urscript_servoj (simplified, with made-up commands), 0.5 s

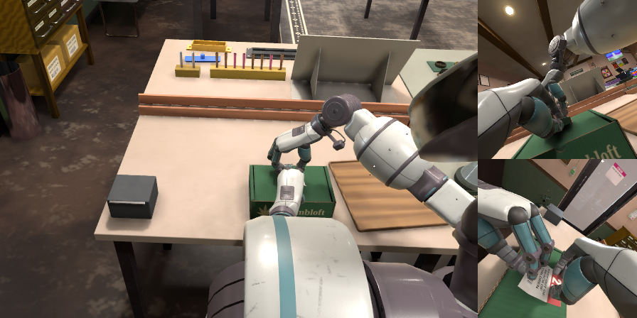R joints 72 14 -49 80 64 -74 -39, 766 97 886, 6 -1 -100, 14 99 0, 25, tips 21 35 154, 30 80 154, 6 81 155. L joints 17 12 -18 119 -23 -28 41, 688 84 901, 75 -20 -63, -65 -4 -76, 0, tips 22 -50 153, 30 -68 154, 6 -69 154. Torso joints 490. Base. Camera -138 244 1686, 76 0 -65, 2 -100 3
right: servoj([1.2498, 0.2452, -0.8474, 1.3922, 1.1234, -1.2984, -0.6748])
right: rq_move(202)
right: set_thumb([0.021, 0.035, 0.154])
right: set_index([0.030, 0.080, 0.154])
right: set_middle([0.006, 0.081, 0.155])
left: servoj([0.3036, 0.2153, -0.3088, 2.0760, -0.4015, -0.4845, 0.7107])
left: rq_move(255)
left: set_thumb([0.022, -0.050, 0.153])
left: set_index([0.030, -0.068, 0.154])
left: set_middle([0.006, -0.069, 0.154])
set_torso([0.490])
set_base([0.000, 0.000, 0.0000])

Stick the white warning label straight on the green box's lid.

right: servoj([1.2480, 0.2443, -0.8515, 1.3848, 1.1170, -1.2950, -0.6787])
right: rq_move(199)
right: set_thumb([0.021, 0.035, 0.153])
right: set_index([0.030, 0.082, 0.155])
right: set_middle([0.006, 0.081, 0.154])
left: servoj([0.3021, 0.2121, -0.3074, 2.0710, -0.4044, -0.4785, 0.7110])
left: rq_move(225)
left: set_thumb([0.022, -0.039, 0.153])
left: set_index([0.030, -0.074, 0.154])
left: set_middle([0.006, -0.075, 0.154])
set_base([0.000, 0.000, -0.0003])
